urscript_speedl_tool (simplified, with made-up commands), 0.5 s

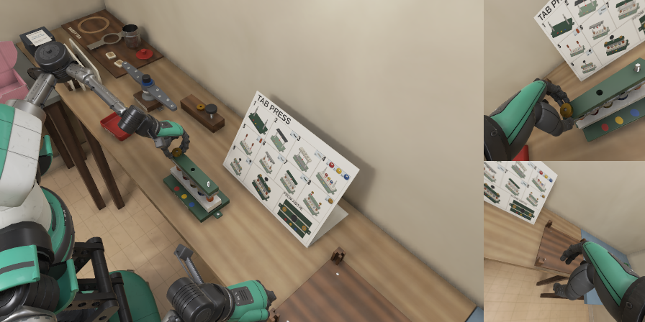R 11 806 277, 1 100 0, 91 0 41, 50, tips 15 14 124, 24 79 126, 7 79 126, -10 40 66, -21 39 59. L -205 924 816, 1 100 -1, -75 0 -66, 31, tips 15 -23 124, 24 -69 125, 7 -69 125, -10 -40 66, -22 -39 59. Base. Camera 1064, 0 77 64, 100 0 0

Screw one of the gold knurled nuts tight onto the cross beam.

right: speedl(in_tool([0.000, 0.000, 0.000, 0.00, 0.00, 0.00]), a=5)
right: rq_move(122)
right: set_thumb([0.000, 0.000, 0.000])
right: set_index([0.000, 0.000, 0.000])
right: set_middle([0.000, 0.000, 0.000])
right: set_ring([0.000, 0.000, 0.000])
right: set_little([0.000, 0.000, 0.000])
left: speedl(in_tool([0.000, 0.001, 0.000, 0.00, -0.01, -1.96]), a=5)
left: rq_move(194)
left: set_thumb([0.002, -0.001, 0.000])
left: set_index([0.000, 0.006, 0.001])
left: set_middle([-0.002, 0.003, 0.000])
left: set_ring([0.000, 0.000, 0.000])
left: set_little([0.000, 0.000, 0.000])
set_base([0.000, 0.000, 0.000])
